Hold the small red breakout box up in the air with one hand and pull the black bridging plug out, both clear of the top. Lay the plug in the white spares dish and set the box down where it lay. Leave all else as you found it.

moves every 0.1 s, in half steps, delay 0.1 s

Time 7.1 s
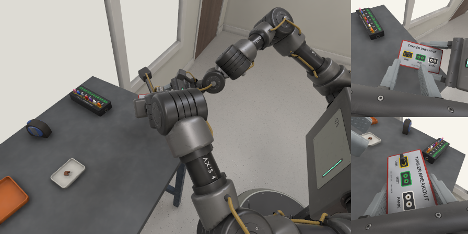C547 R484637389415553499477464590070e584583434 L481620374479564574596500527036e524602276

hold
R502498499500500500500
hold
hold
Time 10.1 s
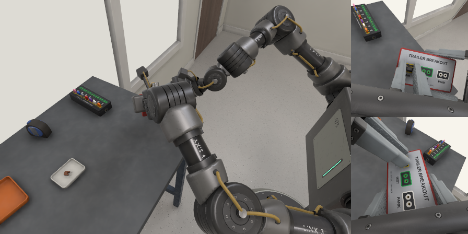C547 R485636389415553498474462589070e584583435 L478629384478566572596500529014e523605287

L503488497
L504482492
L505474488
L507466481
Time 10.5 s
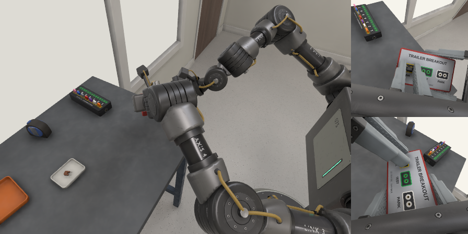C547 R485635389414552497474463589070e585583436 L478627384478566572596500529014e523604286

L507466477
L507474477
L507482481
L504486486
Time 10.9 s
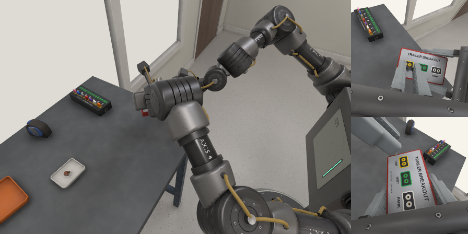C547 R485636389415553498474462589070e584583435 L479621380478566572596500529014e524601284

hold
hold
hold
R500500500 L492500494501496502500
R498500501498502501500 L478500484501492502500
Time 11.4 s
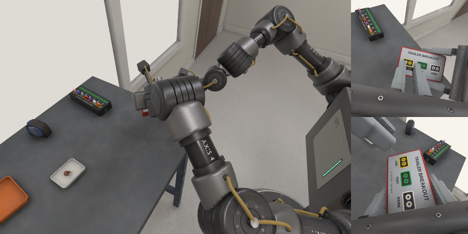C547 R485636389415553498474462589070e584583435 L479620378478566572596500529014e524600282

R492506502496508501500 L456500468503484501500
R486512502492514500500 L435500451505476503500
R478520503485522500500 L416508438506468505500
R470524505482530502500 L407520430506462506500
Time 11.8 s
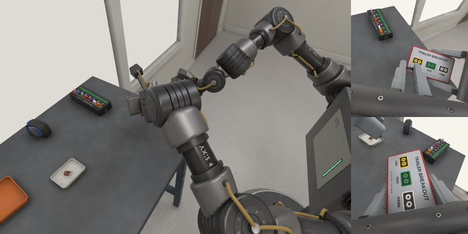C547 R484637389415553500478465591070e583584434 L472620373471565570593501538014e524601279

R468528506480534502500 L407538430506460506500
R468532506480536502500 L410554432506460506500
R473534506479536500500 L415564434506460505500
R479538507479536500500 L417570436506460505500
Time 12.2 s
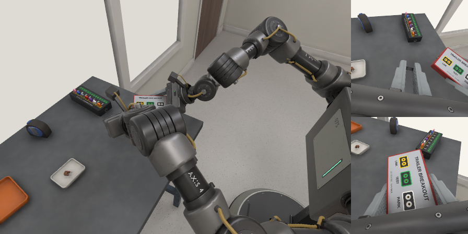C547 R478642391416553511499477597070e577590426 L454626360452561563580502560014e523607272

R483540507479536500500 L422572436506460506500
R487542506480534502500 L425576440506460506500
R489546504482530502500 L430578444506462506500
R492548502484526503500 L439576452506466506500
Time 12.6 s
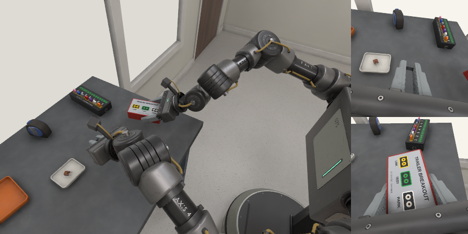C547 R474650392420555523522492597070e572598418 L439640347434557550561501579014e522617267

R494544502490518501500e487530473 L455564464506472505500
R498538501494510500500e490522482 L471546475503480503500
R500526500 L486524488501488502500
R503518501498502501500 L494510495
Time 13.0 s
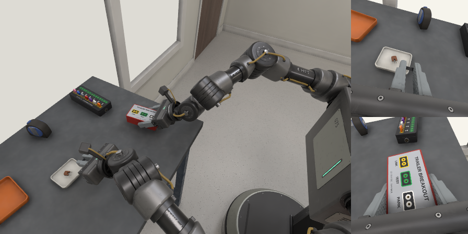C547 R472659392423557529535499594070e569604412 L429653340425553538545500589014e521626266

R501508502
hold
hold
hold
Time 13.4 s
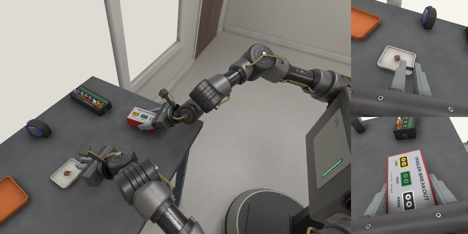C547 R472662392423557529536500593070e569606412 L428655339423553536543500590014e521627266

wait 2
L496502501
L489506505
L478514509
L469522514
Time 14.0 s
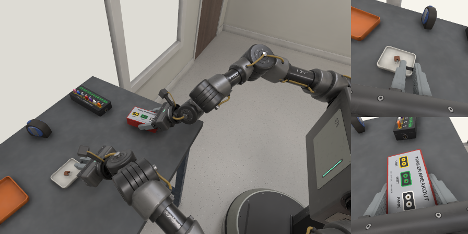C547 R472662392423557529536500593070e569606412 L427655340424553537543500590014e521627267

L464530513
L469534514503500501500
L480532508
L489528504
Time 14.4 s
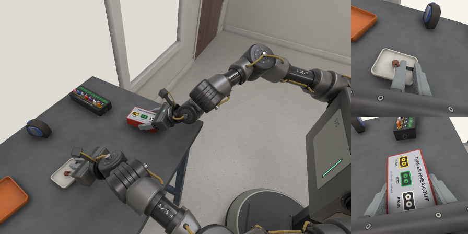C547 R472662392423557529536500593070e569606412 L420661342424553537543500590014e520629274

L496518501
L500510500500500500512
hold
hold
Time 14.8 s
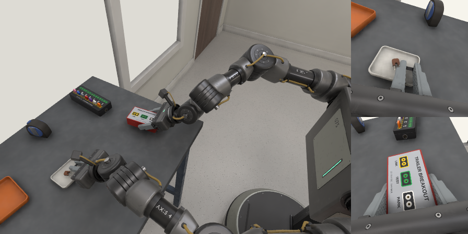C547 R472662392423557529536500593070e569606412 L419665343423552537543499590014e520631276

hold
hold
hold
hold
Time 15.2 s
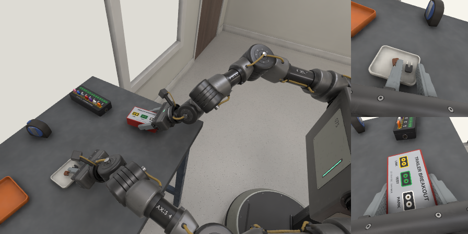C547 R472662392423557529536500593070e569606412 L419665342423553537543499590026e520631276

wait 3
R502502499 L503492501
R502506499 L504484501
R502512499 L510468497
R502516499 L517454493500500500540
R502518499 L527434487498500501540
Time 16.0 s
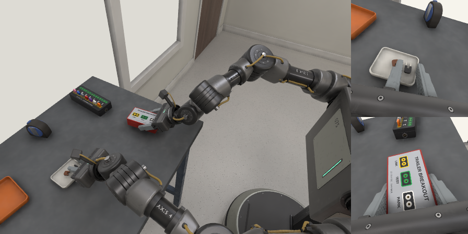C547 R472663392423557529536500593070e569606413 L420662342423552537543499590026e520630275

R502518499 L538420480498500501540
R503512501 L545416477499500498540
R503508501 L545424478499500498540
L535444485499500498540
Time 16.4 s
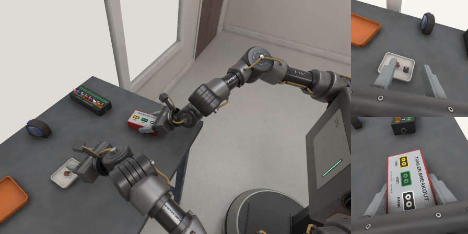C547 R472667392423557529536500593070e568609413 L426648339423552537543500590056e521623268

R500502500502500499526 L522466489498500501540
L511484495
hold
hold
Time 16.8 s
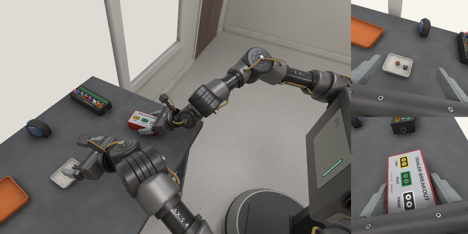C547 R473667392423557529536499593087e568609412 L432640337423553536543501590110e522619264

hold
hold
hold
R506492498500500500514
R511482496
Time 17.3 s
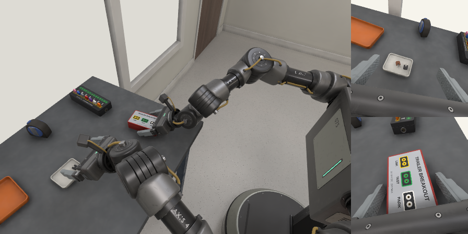C547 R473667392423557529536499593096e568609412 L432640337423553536543501590110e522619264

R523462493
R532444488
R543424483
R550414480
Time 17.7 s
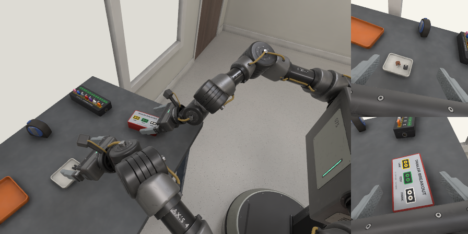C547 R477659391423557529535499593110e570604414 L432640337423553536543501590110e522619264

R552410480e527428498
R549414483e532418488
R538434486e532424482
R524456490e528442481
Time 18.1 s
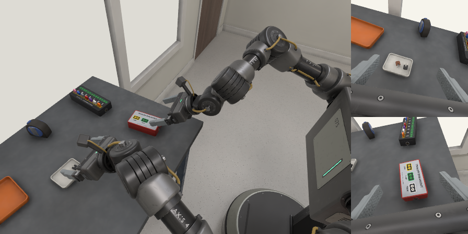C547 R487643387423557529535500594110e574591414 L432640337423553536543501590110e522619264

R511480496e517468486
hold
L501498502
hold
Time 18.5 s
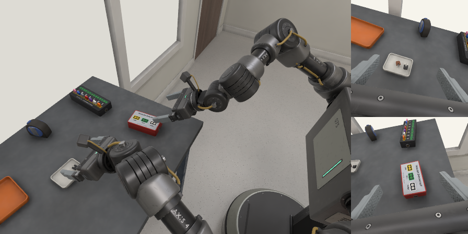C547 R489639386423557530536499593110e578583411 L432640337423553536543501590110e522619264

hold
hold
hold
hold
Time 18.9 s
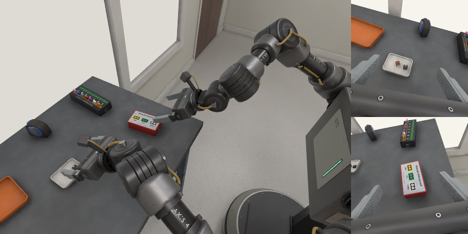C547 R489639386423557530536499593110e578583411 L432640337423553536543501590110e522619264

hold
hold
L500500500
hold
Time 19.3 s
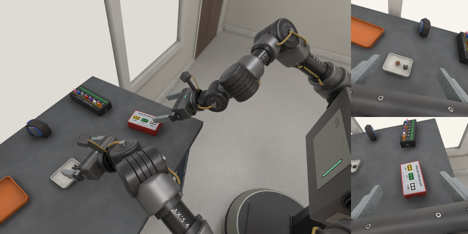C547 R489639386424557529536499593110e578583411 L432640337423553536543501590110e522619264

done
